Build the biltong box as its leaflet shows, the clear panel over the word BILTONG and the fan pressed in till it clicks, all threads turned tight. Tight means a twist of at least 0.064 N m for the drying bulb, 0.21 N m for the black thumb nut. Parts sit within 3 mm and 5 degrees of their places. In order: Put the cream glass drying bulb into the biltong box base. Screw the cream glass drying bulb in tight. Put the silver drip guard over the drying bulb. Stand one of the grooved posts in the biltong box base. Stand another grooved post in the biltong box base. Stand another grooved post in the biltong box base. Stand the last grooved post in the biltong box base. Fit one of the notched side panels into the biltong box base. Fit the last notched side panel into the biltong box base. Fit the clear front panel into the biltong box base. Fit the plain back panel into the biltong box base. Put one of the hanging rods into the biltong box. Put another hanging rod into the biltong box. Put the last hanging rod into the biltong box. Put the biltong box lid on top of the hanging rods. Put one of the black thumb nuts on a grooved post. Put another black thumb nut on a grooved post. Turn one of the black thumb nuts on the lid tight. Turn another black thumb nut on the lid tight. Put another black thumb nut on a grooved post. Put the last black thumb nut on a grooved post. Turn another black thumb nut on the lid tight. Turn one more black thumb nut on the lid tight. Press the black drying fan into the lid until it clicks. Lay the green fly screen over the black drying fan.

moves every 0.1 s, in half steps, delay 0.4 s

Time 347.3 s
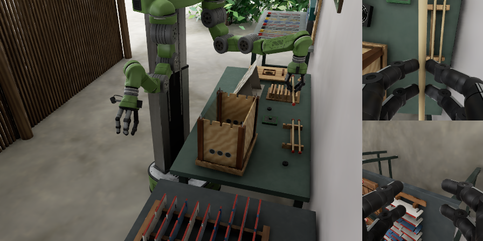C533 R434684524483582445523557579046t518469647i518531647m482531647r482469647e464677618 L636690619500600501596500471005t518510647i518489647m482489647r482510646e587647673

B488494500
hold
hold
hold
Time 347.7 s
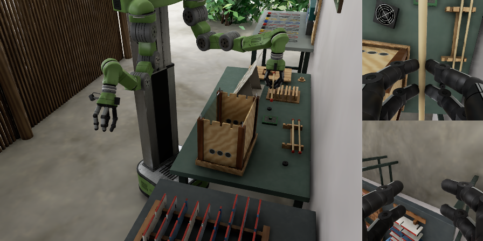C533 R413685531484582445523557579046t518469647i518531647m482531647r482469647e443677626 L616689626501600500596499471005t518510647i518489647m482489647r482510646e566647680

hold
hold
hold
hold
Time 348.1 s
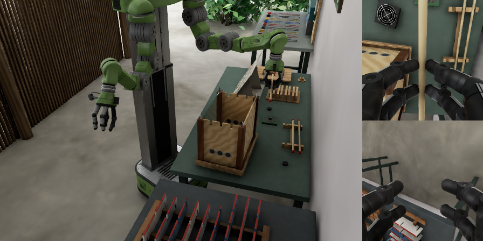C533 R413685531483582445522557579046t518469647i518531647m482531647r482469647e440677627 L615691627500600500596500471005t518510647i518489647m482489647r482510646e563647681

hold
hold
hold
L481488492
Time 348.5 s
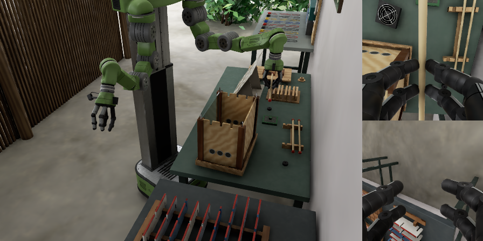C533 R411685531484582445523557579046t518469647i518531647m482531647r482469647e439677627 L613689627501600500596500471005t518510647i518489647m482489647r482510646e563647681

L458478480499502498500
L435470463499506498500
L420468454499506498500
L411470448497506500500
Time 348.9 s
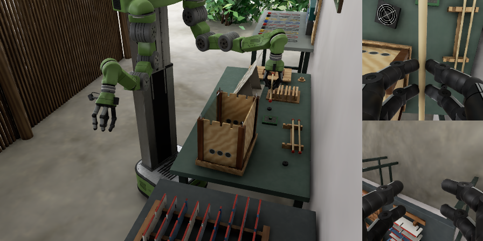C533 R412685531484582445523557579046t518469647i518531647m482531647r482469647e439677627 L614690627500600500596500471005t518510647i518489647m482489647r482510646e563647681

L408480448498506501500
L405492451498506501500
L403500452498506501500
L401512453500506503500
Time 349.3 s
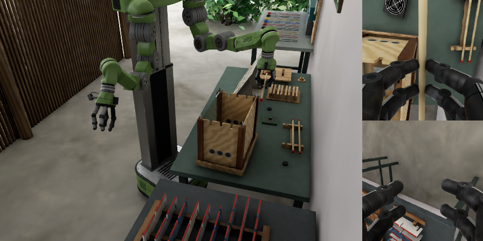C533 R412685531484582445523557579046t518469647i518531647m482531647r482469647e439677627 L602685620501600500595499468005t518510647i518489647m482489647r482510646e557645679

L403520455501506502500
L404526456501506502500
L410532457501506502500
L428538468501504502500
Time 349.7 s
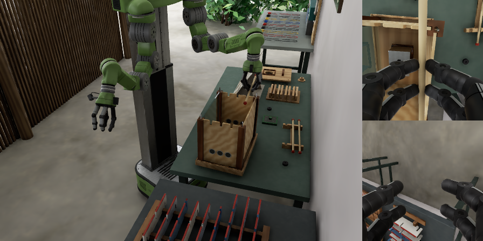C533 R412685531484582445523557579046t518469647i518531647m482531647r482469647e439677627 L580683607501600498593498464005t518510647i518489647m482489647r482510646e548645674

L450542479
L473542491500502500500
L489538499
L498524504
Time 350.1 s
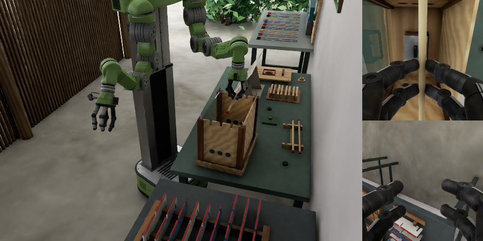C533 R412685531484582445523557579046t518469647i518531647m482531647r482469647e439677627 L561689598500600500592500460005t518510647i518489647m482489647r482510646e539649669

hold
hold
L500498503
L500500503
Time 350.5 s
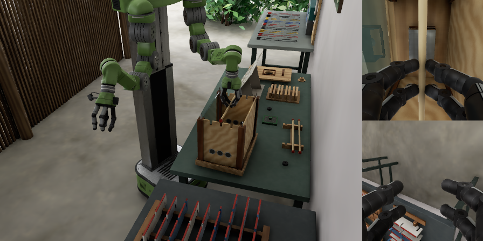C533 R412685531484582445523557579046t518469647i518531647m482531647r482469647e440677627 L556698595501600501591500459005t518510647i518489647m482489647r482510647e536655667

L500508503
L500518503
L499524506
L499522506
L498524504
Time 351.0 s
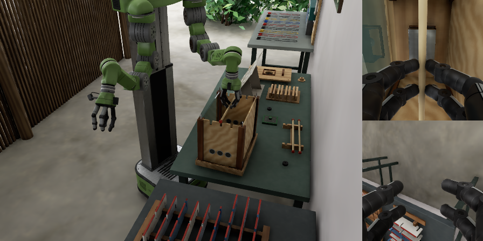C533 R412685531484582445523557579046t518469647i518531647m482531647r482469647e439677627 L556698595500600501591500459005t518510647i518489647m482489647r482510646e535656667

L500520503
L500512503
hold
hold
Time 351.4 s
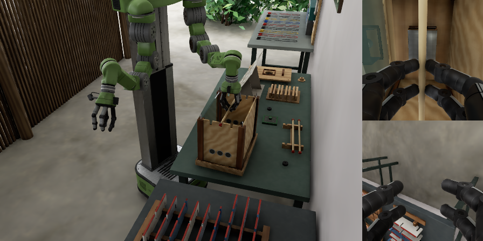C533 R412685531484582445523557579046t518469647i518531647m482531647r482469647e439677627 L556703596500600501591500459005t518510647i518489647m482489647r482510646e535659668

hold
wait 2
L498498504
hold
hold
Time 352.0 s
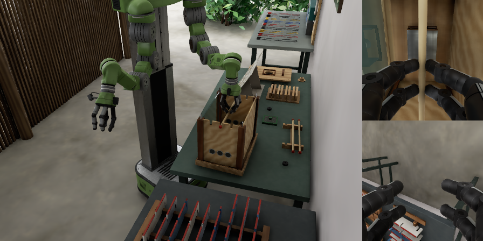C533 R412685531484582445523557579046t518469647i518531647m482531647r482469647e439677627 L556706595500600501591500459005t518510647i518489647m482489647r482510646e535661668

Li500507497m500504498
hold
Lt500496499i500505498m500503499r500497499
Lt500499500i500502500m500501500r500499500
Lt500501500i500499500m500499500r500501500
Lt500501500i500499500m500499500r500501500
